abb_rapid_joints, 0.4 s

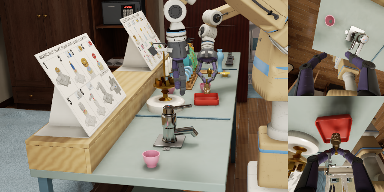R joints 111 73 -125 111 -53 27 -48, 315 -320 103, -3 56 -83, -100 1 4, 1, tips 0 -9 145, 0 9 146. L joints 135 33 -120 115 -72 33 -81, 345 255 237, -4 1 -100, 37 -93 -2, 48, tips 0 32 146, 0 -32 147. Torso joints 539. Base. Camera 150 1428 589, 24 -92 -30, -97 -24 -5
T_ROB_R: MoveAbsJ [110.5,73.3,-124.6,111.0,-53.2,27.3,-47.9], vmax, fine, tool0;
T_ROB_R: g_MoveTo 0.6;
T_ROB_R: Set_thumb [0.0,-8.6,144.8];
T_ROB_R: Set_index [0.0,8.6,145.7];
T_ROB_L: MoveAbsJ [135.5,32.7,-120.2,115.0,-71.8,33.4,-81.0], vmax, fine, tool0;
T_ROB_L: g_MoveTo 48.0;
T_ROB_L: Set_thumb [0.0,32.4,145.7];
T_ROB_L: Set_index [0.0,-32.2,146.5];
Set_torso [538.9];
Set_base [0.0,0.0,0.0];

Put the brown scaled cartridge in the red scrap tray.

T_ROB_R: MoveAbsJ [104.0,71.7,-123.2,108.5,-49.6,25.4,-49.5], vmax, fine, tool0;
T_ROB_R: g_MoveTo 0.0;
T_ROB_R: Set_thumb [0.0,21.3,124.9];
T_ROB_R: Set_index [0.0,-36.4,108.7];
T_ROB_L: MoveAbsJ [135.5,32.6,-120.2,114.9,-71.9,33.6,-81.1], vmax, fine, tool0;
T_ROB_L: g_MoveTo 47.7;
T_ROB_L: Set_thumb [0.0,32.3,145.7];
T_ROB_L: Set_index [0.0,-31.6,146.3];
Set_torso [538.1];
Set_base [0.0,0.2,0.0];
